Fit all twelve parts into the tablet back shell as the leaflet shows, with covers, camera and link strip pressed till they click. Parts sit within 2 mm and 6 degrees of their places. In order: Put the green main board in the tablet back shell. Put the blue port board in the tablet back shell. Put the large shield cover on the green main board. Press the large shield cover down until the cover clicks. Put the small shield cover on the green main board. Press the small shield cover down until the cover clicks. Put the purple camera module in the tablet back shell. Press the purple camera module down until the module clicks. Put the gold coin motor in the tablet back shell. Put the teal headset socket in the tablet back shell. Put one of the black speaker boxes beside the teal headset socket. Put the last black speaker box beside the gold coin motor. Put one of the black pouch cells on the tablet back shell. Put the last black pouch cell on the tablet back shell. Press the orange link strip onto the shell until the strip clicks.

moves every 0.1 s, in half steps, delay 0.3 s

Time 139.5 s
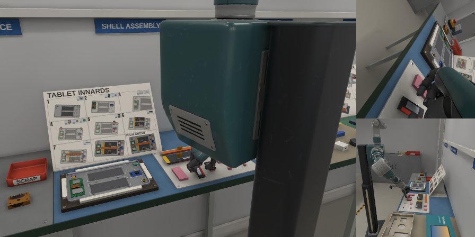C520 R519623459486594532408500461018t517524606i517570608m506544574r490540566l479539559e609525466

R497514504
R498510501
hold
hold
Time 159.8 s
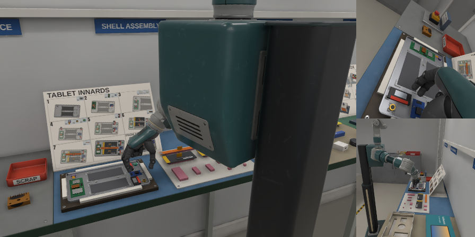C520 R469615453502600492402501481051t515516625i523584626m506579626r490540566l478540560e560530485

R530500529503538498500t500510500i500487500m500494500
R530500529503538498500t500504500i500494500m500496500
R531498531503538498500t500502500i500496500
R529498532503538498500t500507498i500496499m500495499r500500499l500500499
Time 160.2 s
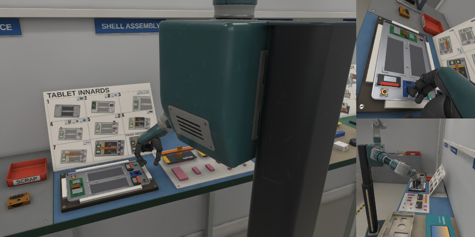C520 R476615461501600494401502510024t515528625i524569626m506564626r490540566l478540560e572535482

R529500532503538498500t500501499i500498499m500499499r500501500l500499500
R530500529502538499500t500501500i500498500r500501500e525500491
R531498531502538499500t500498501r500500501
R529498532503538498500
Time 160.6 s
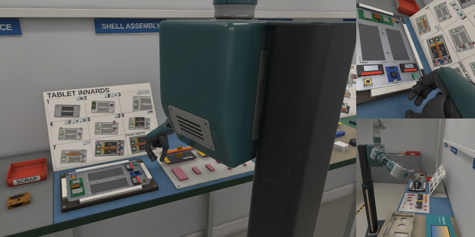C520 R482615468501600496408502538011t515534624i524561625m506559625r490540566l478540559e580538479

R531500531503538498500m500500501
R530500529504536500500
R531498531504536500500
R531498531502538499500
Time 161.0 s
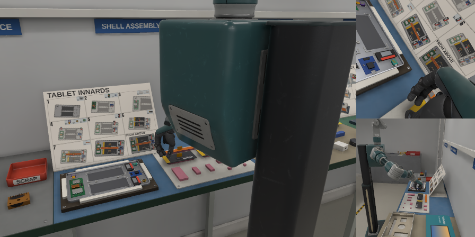C520 R489615476501600497422502563013t515533625i524561626m506561625r490540566l478539560e585538477

R528498530502538499500
R527500528504536500500
R523500524504530500500
R520502519502524499500
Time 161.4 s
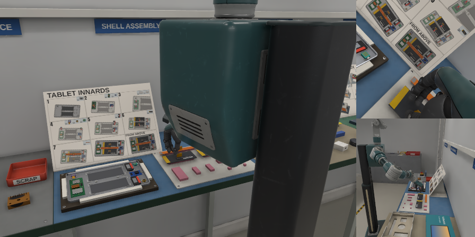C520 R496615483500600498443501582013t515532625i524560626m506561626r490540566l478539560e588539476

R512506514500516500500e499494503
R507512505500510500500e497498502
R503510501
hold
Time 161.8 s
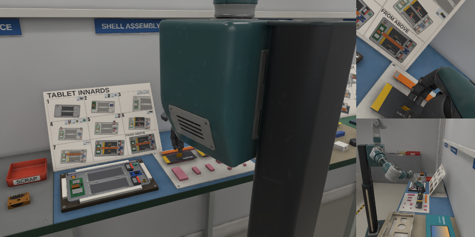C520 R501615488499600500461500592013t515532625i524560626m506561626r490540566l478539560e589540475

hold
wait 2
R498504497
R498510497
R498514497
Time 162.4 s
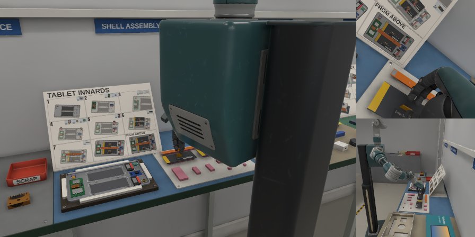C520 R501617489499600500464500593013t515532625i524560626m506561626r490540566l478539560e589540475

R499516498
R499514498
R499510498
hold
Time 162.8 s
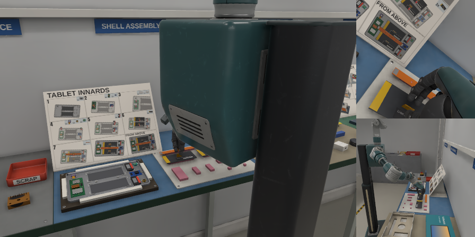C520 R501619489499600500464500593013t515532625i524560626m506561626r490540566l478539560e588541475

hold
hold
hold
hold
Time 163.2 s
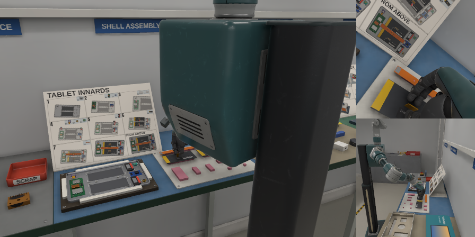C520 R501621489499600500464500593013t515532625i524560626m506561626r490540566l478539560e587542475

Rt500506500i500494500m500494500
R501500497
Rt500506500i500494500m500494500
Rt500505500i500494500m500494500
R501498497t500504500i500497500m500498500
Rt500505498i499497498m500497498r500500499l501501499
Rt501509496i499496497m500496496r500500497l501501498
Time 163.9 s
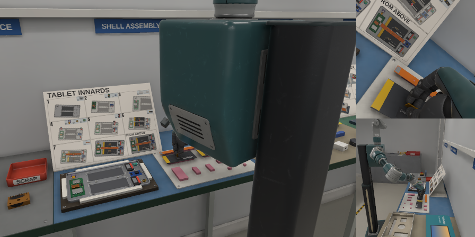C520 R501621489499600500464500593002t515538625i524555626m506555626r490540566l478539560e588542475

Rt501513495m499495497l501500497
Rr500500497l501500497
R499494498t501512496i498494498m499494498r500500497
R499486498m500493497r500500497l500500498
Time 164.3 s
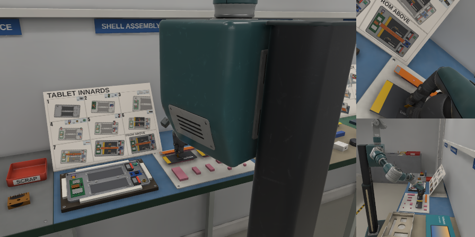C520 R501621489499600500464500593000t515539625i523551626m507553625r490540565l479539559e588542475

R495474496r500500497l500500498
R489462492
R471462484502500499500r500500497l500501498
R445472471
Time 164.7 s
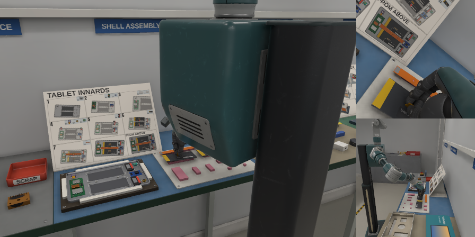C520 R501620489499600500464500593000t515540624i524553626m506553625r490540561l479539556e588542475

R423486461503502501500e424524520
R410496454r499501498l500501498
R405498453503502501500
R405500450503502501500
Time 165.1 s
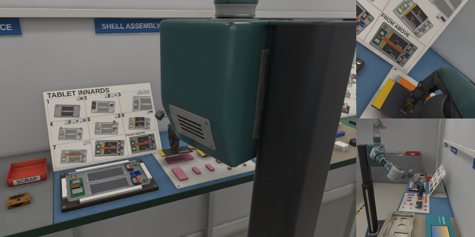C520 R495613486500600501464499593000t515540624i523553626m507552625r491540558l479540553e583542477

R405500450504502500500r500502499l500501499e394530495
R405498450503502501500e393524489
R404498451504502503500e396522482
R405500453504502503500e399522474
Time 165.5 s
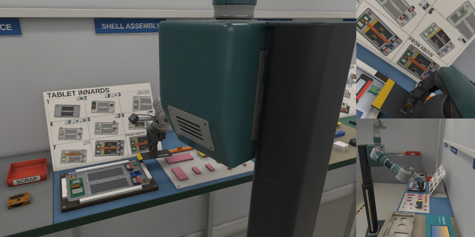C520 R475613477499600502466497594000t515540624i523553626m507552625r490541556l478541551e562550479

R407500453504502503500e402518468
R416498456503502501500e412512466
R428504462503502501500e426510466
R445514471e444512469
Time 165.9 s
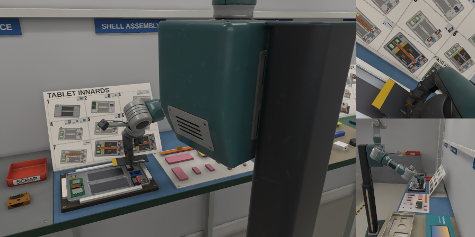C520 R454613466498600505467495594000t515540624i523553626m507552625r490542556l478542551e539555475

R466522480e467512477
R485522490501500502500
R498516497
hold
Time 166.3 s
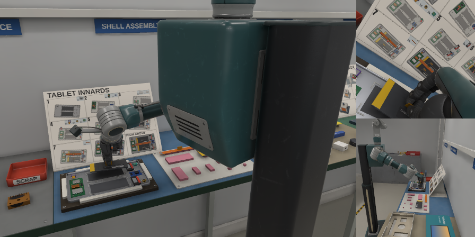C520 R438615459498600506469493595000t515540624i523553626m507552625r490542556l478542551e522558468

hold
hold
hold
hold
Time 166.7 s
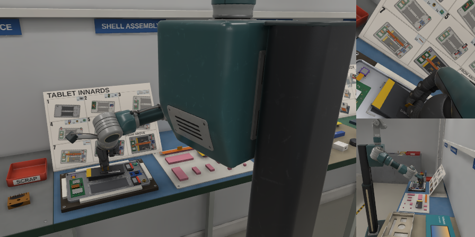C520 R437618458498600506469493595000t515540624i523553626m507552625r490542556l478542551e521560466

R500502496502496499500
R500504496502492499500
R499506498503490498500
R499506498503490498500
R498506497502492499500
R500506496
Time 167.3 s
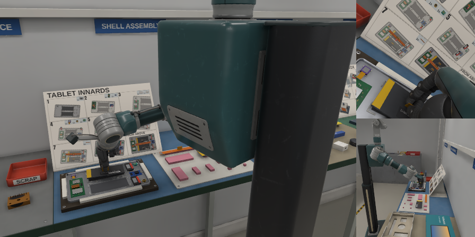C520 R437619458498600507466493594000t515540624i523553626m507552625r490542556l478542551e521560466

R501508497500498500500
R501506497
R499504498
hold
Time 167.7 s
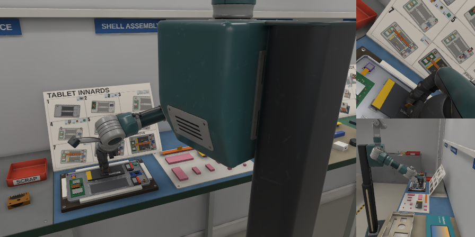C520 R436620458498600508461491592000t515540624i523553626m507552625r490542556l478542551e522560466

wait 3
Rt501506498i500497499m500497499
Rt501500500i500499500m500499500
Rt500499500i500501500m500501500
Rt500499500i499502500m500502500
Rt500498500i500503500m500503500
Rt500497500i500503500m500503500
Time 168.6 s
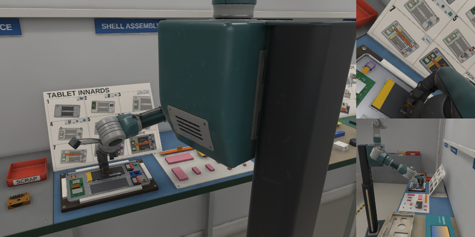C520 R436621458498600508460492591000t515539624i524553626m507553626r490542556l478542551e522560466

Rt500492500i500507500m500506500r500500503l500498503
Rt500491500i500505500r500499503
Rt500491501r500498507l501498506
Rt500493501r500500504l501500504
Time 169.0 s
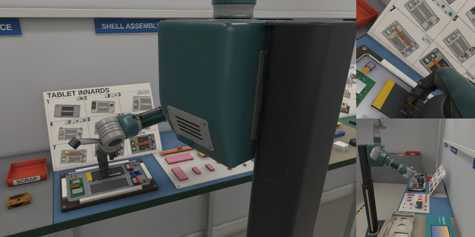C520 R436621458498600508460492591003t515538624i523556626m507556625r490542556l478542551e522560466

Rr500500504l501500502
Rt500495501l500500502
Rr500500502
Rr500500502l500500502
